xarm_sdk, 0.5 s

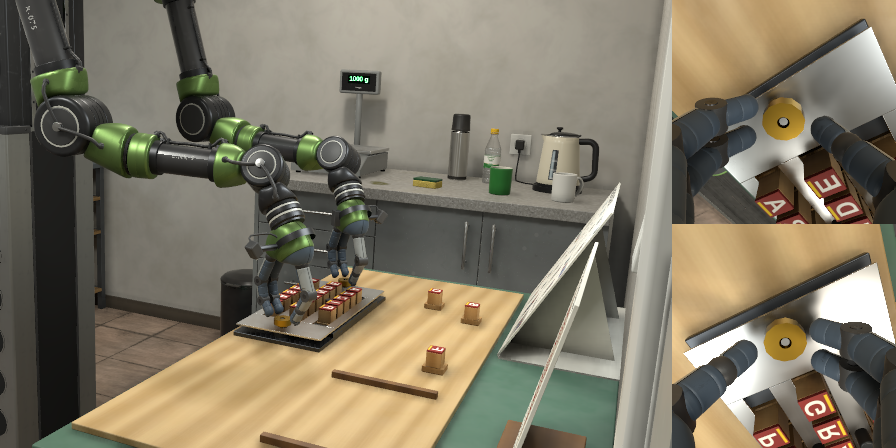R 564 -138 61, -5 1 -100, -94 33 5, 35, tips 0 -26 146, 12 25 147, -12 25 147. L 563 141 61, -5 3 -100, 78 -62 -5, 35, tips 0 27 146, 12 -25 146, -12 -26 147. Base. Camera 1074 -1175 442, -37 91 -19, 92 39 5
right.set_servo_cartesian([564.3, -138.0, 61.2, 176.9, -0.4, -109.5])
right.set_gripper_position(233)
right.move_thumb(0.0, -26.5, 145.6)
right.move_index(11.5, 25.0, 146.5)
right.move_middle(-11.5, 25.3, 146.7)
left.set_servo_cartesian([563.1, 141.4, 60.7, -177.0, 0.4, 51.4])
left.set_gripper_position(236)
left.move_thumb(0.0, 26.7, 145.5)
left.move_index(11.5, -25.1, 146.2)
left.move_middle(-11.5, -25.7, 146.7)
base.move(0.0, 0.0, 0.0)

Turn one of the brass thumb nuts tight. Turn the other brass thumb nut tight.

right.set_servo_cartesian([564.3, -138.5, 54.8, 178.0, -0.2, -88.2])
right.set_gripper_position(234)
right.move_thumb(0.0, -26.5, 145.5)
right.move_index(11.5, 25.3, 146.6)
right.move_middle(-11.5, 24.9, 146.3)
left.set_servo_cartesian([563.7, 140.6, 55.2, -178.4, 0.1, 72.8])
left.set_gripper_position(237)
left.move_thumb(0.0, 26.0, 145.8)
left.move_index(11.5, -25.2, 146.2)
left.move_middle(-11.5, -26.2, 146.3)
base.move(-0.1, 0.0, 0.0)
